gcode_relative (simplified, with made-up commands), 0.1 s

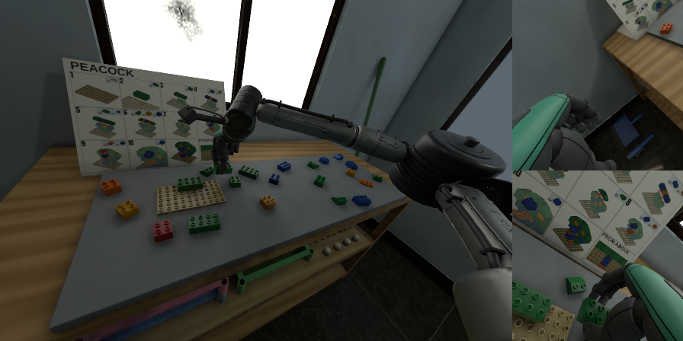R 667 -187 76, 0 -2 -100, 99 -10 1, 26, tips 15 25 124, 24 65 125, 6 66 125, -10 43 56, -22 42 51. L 400 419 217, -1 0 -100, -100 9 1, 53, tips 15 -13 125, 21 -81 125, 4 -81 126, -12 -82 122, -27 -84 109. Base. Head -28 12. Camera 259 -44 342, 71 -47 -52, -44 -88 18

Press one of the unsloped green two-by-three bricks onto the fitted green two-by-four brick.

T1 G91 G1 X-4.0 Y21.0 Z0.9 A-0.1 B0.0 C1.9 S11.2
T2 G91 G1 X0.0 Y0.0 Z0.0 A0.0 B0.0 C0.0 S53.3
